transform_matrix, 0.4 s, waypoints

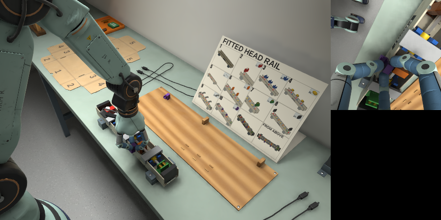R 336 -38 71, -2 -2 -100, 98 -22 -1, 16, tips 0 -12 143, 18 6 145, -15 5 144. Base. Camera -44 -484 752, 57 46 -67, 61 -79 -2
matrix: 0.216 0.976 -0.018 0.336 0.976 -0.216 -0.015 -0.038 -0.019 -0.014 -1.000 0.071; gripper: 0.016; thumb: 0.000 -0.012 0.143; index: 0.018 0.006 0.145; middle: -0.015 0.005 0.144
base: 0.000 0.000 0.000

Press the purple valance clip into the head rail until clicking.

matrix: 0.215 0.976 -0.020 0.338 0.976 -0.216 -0.014 -0.039 -0.018 -0.016 -1.000 0.071; gripper: 0.040; thumb: 0.000 -0.027 0.146; index: 0.024 0.014 0.147; middle: -0.025 0.015 0.146
base: -0.001 0.000 0.000
